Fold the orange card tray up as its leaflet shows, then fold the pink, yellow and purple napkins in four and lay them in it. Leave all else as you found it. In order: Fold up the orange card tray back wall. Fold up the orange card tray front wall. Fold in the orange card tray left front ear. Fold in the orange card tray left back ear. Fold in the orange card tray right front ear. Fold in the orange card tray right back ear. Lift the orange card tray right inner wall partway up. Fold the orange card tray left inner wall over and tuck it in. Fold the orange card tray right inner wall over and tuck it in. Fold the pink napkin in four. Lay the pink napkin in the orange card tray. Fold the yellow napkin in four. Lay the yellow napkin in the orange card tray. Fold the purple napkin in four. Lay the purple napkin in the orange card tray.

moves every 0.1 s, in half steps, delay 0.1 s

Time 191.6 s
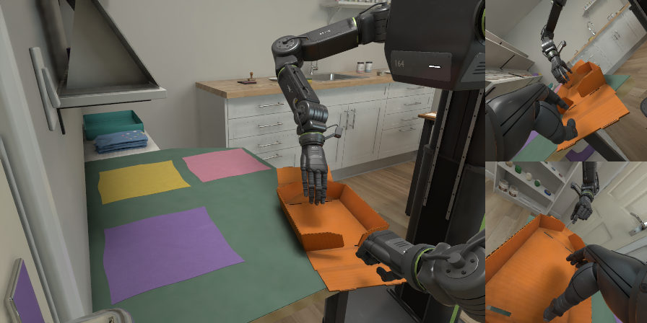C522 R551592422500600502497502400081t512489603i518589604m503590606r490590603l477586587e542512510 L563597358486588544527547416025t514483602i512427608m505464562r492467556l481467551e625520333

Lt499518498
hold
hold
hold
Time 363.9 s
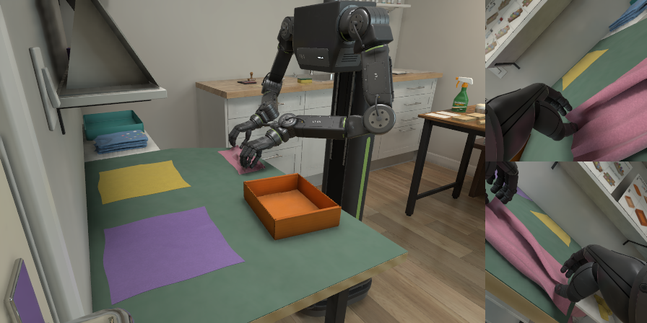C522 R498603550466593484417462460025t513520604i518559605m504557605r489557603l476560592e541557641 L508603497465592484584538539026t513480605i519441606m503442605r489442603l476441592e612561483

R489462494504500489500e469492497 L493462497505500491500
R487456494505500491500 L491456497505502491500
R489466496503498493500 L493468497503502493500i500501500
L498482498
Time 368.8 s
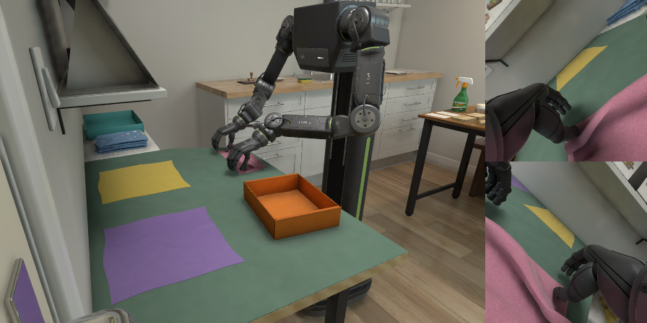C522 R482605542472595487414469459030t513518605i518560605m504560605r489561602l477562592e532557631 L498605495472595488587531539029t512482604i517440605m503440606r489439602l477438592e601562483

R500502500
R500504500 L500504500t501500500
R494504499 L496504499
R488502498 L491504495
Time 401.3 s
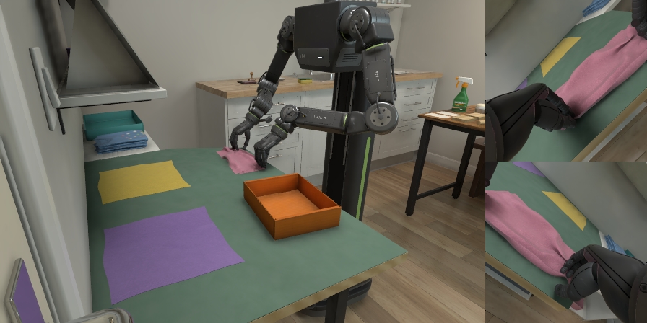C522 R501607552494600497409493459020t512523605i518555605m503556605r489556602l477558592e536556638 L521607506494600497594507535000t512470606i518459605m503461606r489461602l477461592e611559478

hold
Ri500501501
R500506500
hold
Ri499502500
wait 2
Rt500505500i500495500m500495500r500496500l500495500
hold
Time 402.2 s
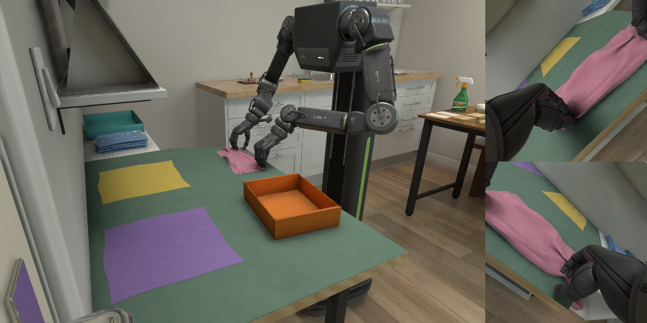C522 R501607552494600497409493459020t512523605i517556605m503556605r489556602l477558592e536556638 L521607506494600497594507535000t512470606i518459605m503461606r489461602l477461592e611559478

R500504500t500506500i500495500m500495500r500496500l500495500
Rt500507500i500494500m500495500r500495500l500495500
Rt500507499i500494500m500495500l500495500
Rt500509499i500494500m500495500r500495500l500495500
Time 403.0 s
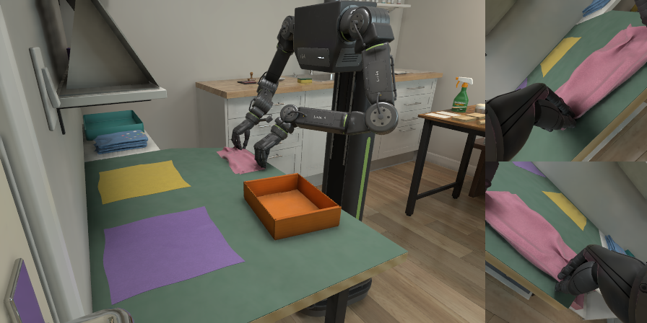C522 R502606552494600497409494459003t512527606i517542605m503542606r489545602l477544592e536556638 L521607506494600497594507535000t512470606i518459605m503461606r489461602l477461592e611559478

R494504499t501513498r500495500
Rt501515496i500497499r500495500
Rt502527490i499491496m501496498
R496504499t505536483i498486493m501492496
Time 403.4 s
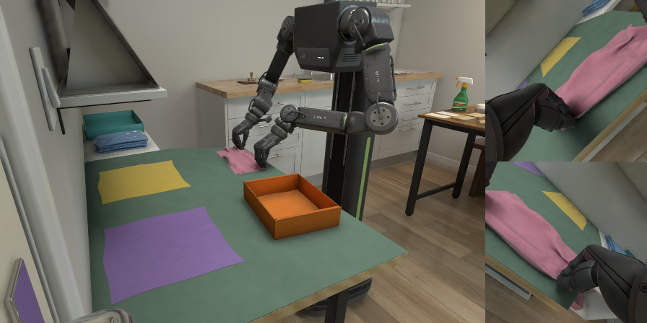C522 R501606552494600497409493459000t512532606i517538604m503538605r489539602l476540592e535556638 L521607506494600497594507535000t512470606i518459605m503461606r489461602l477461592e611559478

Rt506537480i498483491m501491495
R498504498
hold
Rt506531482
hold
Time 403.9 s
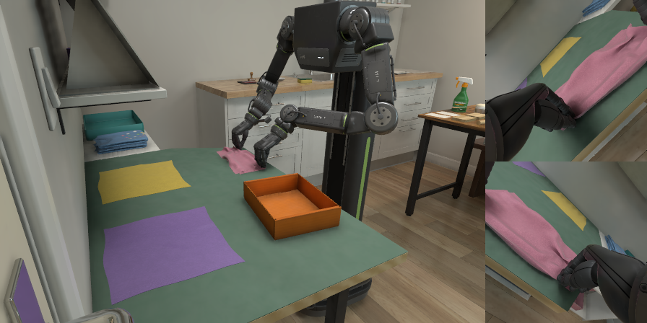C522 R501607552494600497409493459000t511539604i518539604m504538605r489538602l476540592e535556637 L521607506494600497594507535000t512470606i518459605m503461606r489461602l477461592e611559478

hold
R500500500t505527485i498487493m500494496r500502500l500501500 L500502498t504465482i498514493m501507495r500499500l500498500
R500496500t503509495i500501500m500505500r500506500l499507501 L500500500t502481492i499501498m500496498r499491501l498491501
R500494500t502489500i500515501m499515501r500521502l499518501 L500498500t501503497i500487500m500488499r500485501l499482501
R500492498t501481501i500519501m499517501r500517501l500520500 L502494500t500512499i500483501m500482500r500483501l500481500
R500488498502502500500t501482501i501515500m499513500r500511500l501514499 L502490500502500500500t500516499i500484500m501484500r501490499l501488499
R498484498502502498500t500487501i500510500m500510500r501507499 L500488498502500498500t500512500m500489500r501493499l501494499
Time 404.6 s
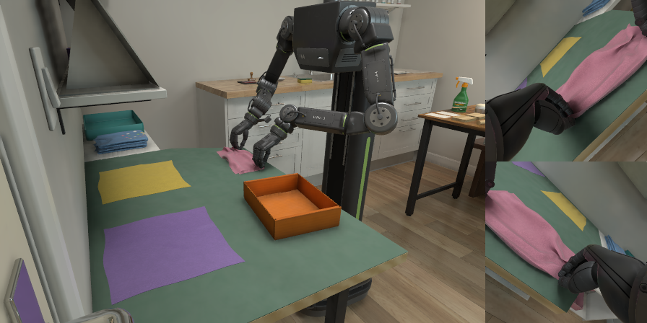C522 R500606551494600497409493459005t513532604i518550606m504550606r489553604l475555593e535556638 L520606506494600497594507535008t513470604i518449605m503450605r489448603l475445593e612559478

R493484495503502495500t500494500l501502499 L493484497501500496500t500504500i500496500m500496500r501495499l501497500
R489486494503504495500 L487480494501502496500i500499500
R487492494503506495500i499500500l500501500 L485484492503502495500r500498500
R489496496501506496500 L487492492503500495500i500501500
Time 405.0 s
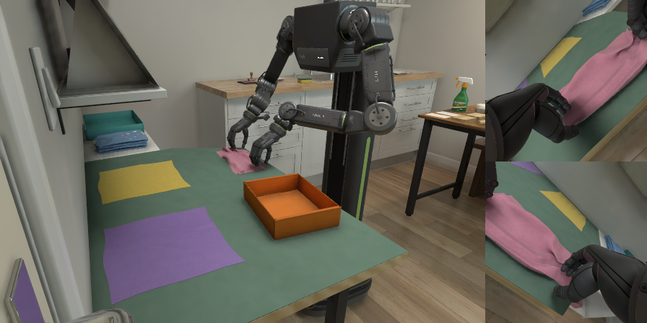C522 R499604551496600499408496460027t513520605i518560606m504559606r490560603l477561592e534556636 L519604505496600498594505535029t512482604i518439605m503440605r490440602l477439592e610559477

R496504499 L493502495501500496500
R500508500 L498508498
R502508500 L500508502
hold
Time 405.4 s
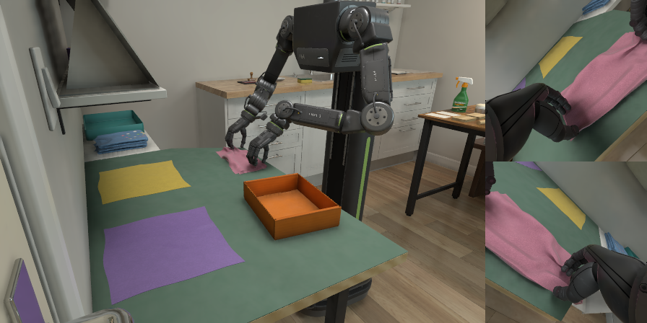C522 R498604550498600499407498462028t513519605i517560606m504560606r490560603l477562592e533557635 L517604504498600499594502534029t512481605i518440605m503440605r490440602l477438592e608559477

hold
hold
R500502502 L502502500
R500508500 L500512500
R498512500 L500520498
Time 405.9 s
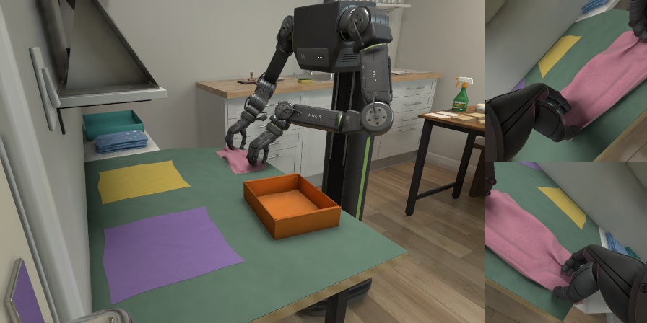C522 R498605550498600499407498462028t513519605i517560606m504560606r490560603l477562592e534557634 L517604504498600499594502534029t512481605i518440605m503440605r490440602l477438592e608559477

R500506500 L500520500
L500514500
L500510500
R500502500
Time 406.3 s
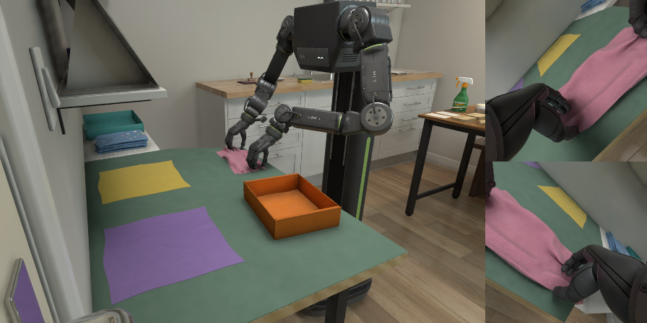C522 R497606550498600499407498462028t513519605i517559606m504560606r490560603l477562592e534557634 L517607504498600500594502534029t512482604i518440605m503440605r490440602l477438592e608559478

R500504500 L502506500t501499500
R500504498 L502506500
hold
R502502500 Lt502498500
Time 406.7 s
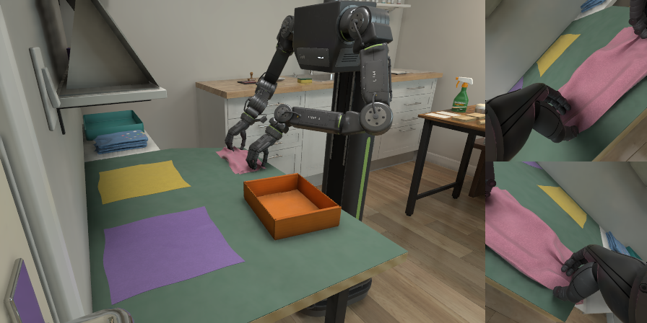C522 R497607550498600499407498462028t513519605i517559606m504560606r490560603l477562592e534557634 L517607504498600500594502534029t512482604i518441605m503440605r490440602l477438592e607559478

L502504500
Rm499500500
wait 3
Li500499500
R500504500 L502506500t502497500
hold
hold
Rt500499499m501501499 L500504500t503497500
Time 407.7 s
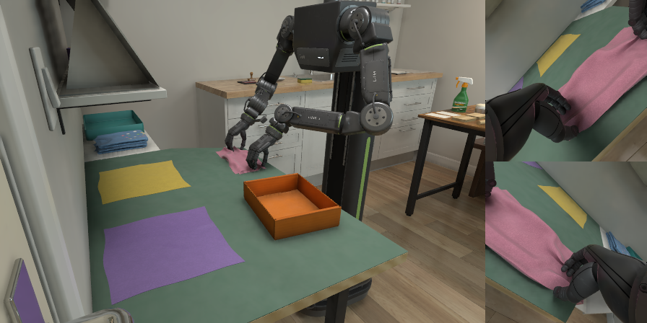C522 R497607550498600499407498462028t512519605i517559606m503559605r490560603l477562592e534557634 L517607504498600500594502534029t512481604i518440605m503440605r490440602l477438592e607559478

hold
Li500501500
Lm500500501
Rt501503500i500498500r500495500l500496500
Rt501509499i500495499m500499500r500494500l500494500
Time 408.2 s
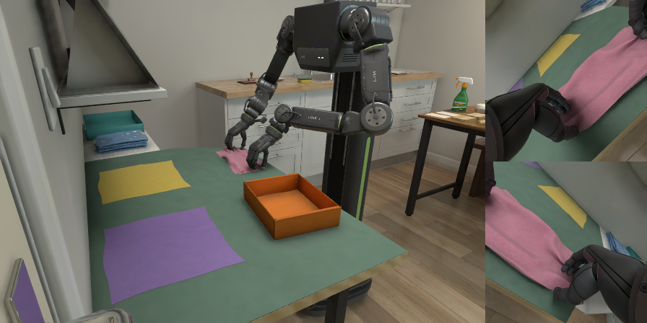C522 R497607550498600499407498462029t512518604i517559605m504560604r490560603l477562592e534557634 L517607504498600500594502534028t512481604i518441605m503440605r490440602l477438592e607559478

Rt501515497i500492498m500497500
Rt501513497i500491498m500496500
R502502502t500506499i500495499r500498500l500498500
Rt500498501r500497500l500497500
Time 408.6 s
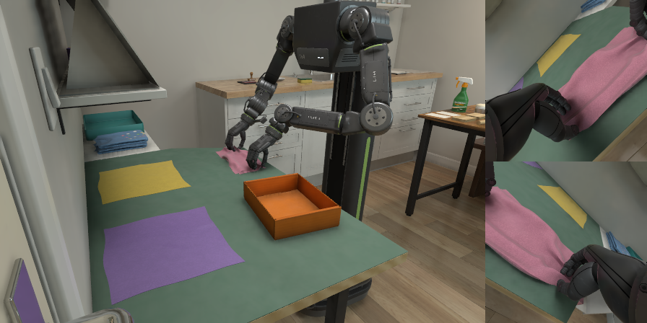C522 R497607550498600499407498462010t514532601i517551604m504558604r490554603l477556592e534557634 L517607504498600499594502534028t513481605i518441605m503441606r490440602l477438592e607559478

Ri500501501l500497500 Lt502497500i500501500m500501500r500501500
Rt500506498i500496499m500496499r500497499l500497500 Lt500494500i500505500m500506500r500505500l500504500
R502504502t502518493i500490497m500493499
Rt503523489i500487495m500492498 Li500505500m500506500r500505500
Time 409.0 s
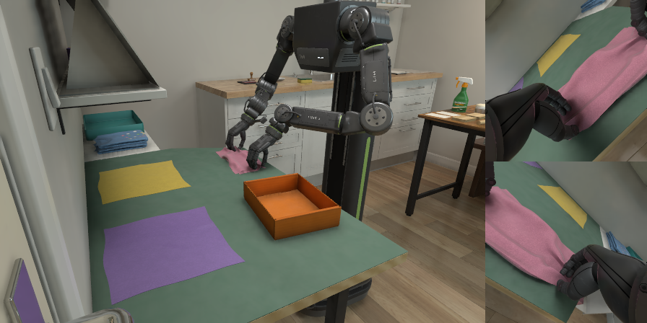C522 R497607550498600499407498462007t513532602i517549604m504555604r490551602l477553592e534557634 L517607504498600500594502534025t513481605i518443605m503443606r490443602l477440592e607559478

Ri500488496m500493499r500498500l500498500 Lt500499500i500505500m500506500r500505500l500505500
Rt502518491i499486495m500494498r500497500l500497500 Li500505500m500506500r500505500l500505500
R500504500m500493498 Li500505500m500506500r500505500l500506500
Rt502518491i499485495m500493498r500497500l500497500 Li500506500m500506500r500505500l500506500
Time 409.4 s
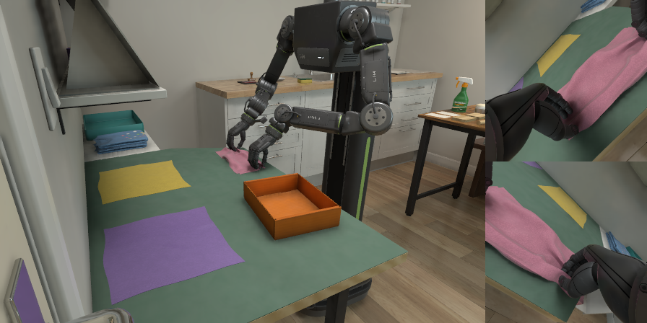C522 R497607550498600499407497462001t514537601i518549604m504551604r490549602l477550592e534557634 L517607504498600500594502534019t512481605i518449605m503450606r490449602l477446592e607559478

Rt502519490i499484494m500493498r500497500 L502506500i500506500m500506500r500505500l500506500
R500504502m500493498r500497500l500498500 Li500506500m500506500r500505500l500506500
Rt502521489i499483493m500492497r500497500l500498500 Li500506499m500507499r500505500l500506500
Li500506498m500501499r500505500l500506500
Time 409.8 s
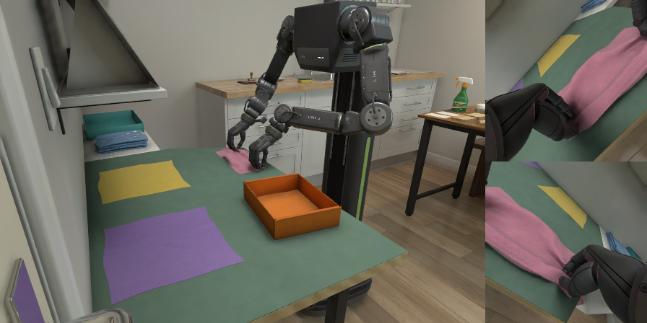C522 R497607550498600499407497462000t513537601i516549605m503550604r490547602l477548592e534557634 L517607504498600499594502534013t512481605i518456606m503456606r490454602l477453592e607559478

Rl500498500 Lt501492499i500502499m500502499r500506500l500506499
R502504502m500492497r500498500 Lt502480495i499507498m501504498r500505500
Rt501522489 L502504500t503469489i498511495m501508496
Lt504466484i498515492m501509495l500501500
